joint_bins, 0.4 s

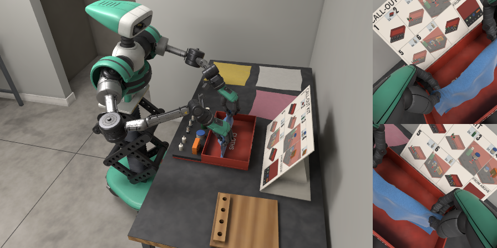R joints 72 67 -61 101 71 -61 25, 574 -292 99, -1 9 -100, 99 16 1, 0, tips 17 47 121, 22 61 126, 4 62 124, -12 57 122, -27 58 109. L joints 78 8 -67 83 38 -81 56, 576 -99 99, 0 -9 -100, -98 19 -1, 0, tips 17 -48 121, 22 -61 125, 4 -64 124, -12 -59 122, -28 -61 109. Torso joints 234. Base. Camera 722 -1254 975, -23 74 -63, 96 26 -5

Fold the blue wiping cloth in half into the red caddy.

125 110 124 101 122 137 118 0 128 128 128 128 128 128 128 128 128 128 128 128 128 128 128 128 121 122 99 128 150 119 0 128 128 128 128 128 128 128 128 128 128 128 128 128 128 128 128 128 128 128
